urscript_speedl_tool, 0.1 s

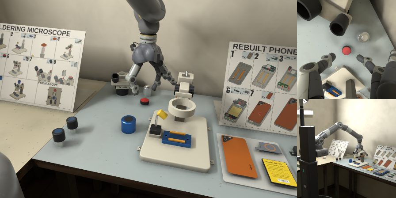R 7 332 712, 0 100 0, 82 0 58, 64, tips 0 -45 176, 30 124 157, 0 42 178, -30 121 160. Base. Camera 407, 3 47 88, 100 -5 0

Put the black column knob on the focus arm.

speedl(in_tool([0.000, 0.005, 0.045, 0.00, 0.00, 0.00]), a=5)
rq_move(151)
set_thumb([0.000, 0.023, 0.000])
set_index([0.000, 0.000, 0.000])
set_middle([0.000, -0.028, 0.000])
set_ring([0.000, 0.000, 0.000])
set_base([0.000, 0.000, 0.00])
